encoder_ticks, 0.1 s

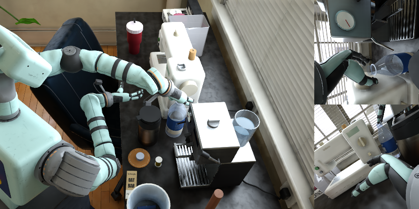R joints 41 -2 -46 84 88 104 -54, 582 2 117, 95 23 -19, 24 -97 0, 81, tips 12 -10 103, 17 89 104, 4 90 105. L joints 112 -3 -77 47 77 -63 18, 583 -243 224, 55 23 -80, -32 95 5, 51, tips 13 -8 105, 17 -71 105, 3 -71 105. Torso joints 193. Camera -102 -584 1082, 54 35 -77, 62 -78 8
2518,2030,1529,3005,3055,3228,1435,81,12,-10,103,17,89,104,4,90,105,3317,2012,1174,2581,2924,1327,2251,51,13,-8,105,17,-71,105,3,-71,105,193

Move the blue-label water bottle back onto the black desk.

2519,2030,1528,3004,3055,3228,1435,81,13,-10,103,17,89,103,4,90,105,3344,2085,1172,2682,2965,1326,2281,54,13,-7,105,17,-71,105,3,-72,105,193
